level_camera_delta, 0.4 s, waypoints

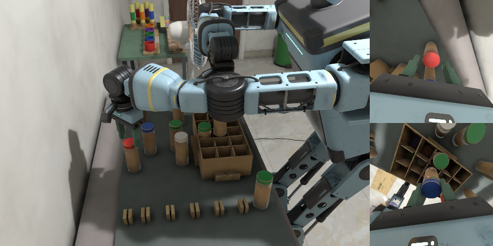R 100 560 862, 0 100 0, -77 -1 64, 43. L -195 613 784, -1 100 0, -77 -1 64, 58. Base. Camera 752, -2 58 81, 100 3 0

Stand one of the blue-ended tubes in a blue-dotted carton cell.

R500553500500500500496 L501526500500501499500
